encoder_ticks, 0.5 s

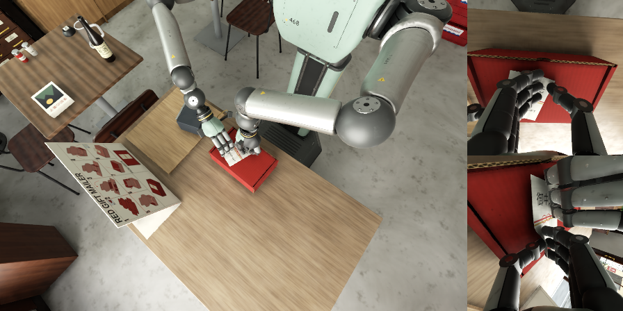R joints 80 48 -107 107 -25 3 66, 522 -47 98, 17 69 -70, 15 68 71, 0, tips 0 -6 143, 23 3 145, 0 6 147, -23 5 145. L joints 97 11 -114 102 -69 1 89, 460 23 92, 1 3 -100, 2 100 3, 5, tips 0 12 145, 23 -11 148, 0 -11 147, -23 -12 147. Torso joints 769. Base. Camera 729 229 894, -24 -28 -93, -64 77 -6
2954,2596,827,3265,1758,2087,2799,0,0,-6,143,23,3,145,0,6,147,-23,5,145,3150,2168,755,3205,1267,2064,3061,5,0,12,145,23,-11,148,0,-11,147,-23,-12,147,769,0,0,2048

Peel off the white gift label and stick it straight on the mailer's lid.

2960,2572,827,3233,1746,2130,2773,1,0,5,138,23,-1,143,0,-6,141,-23,-1,143,3147,2167,752,3200,1268,2069,3055,4,0,12,145,23,-9,147,0,-10,148,-23,-19,150,769,0,0,2048
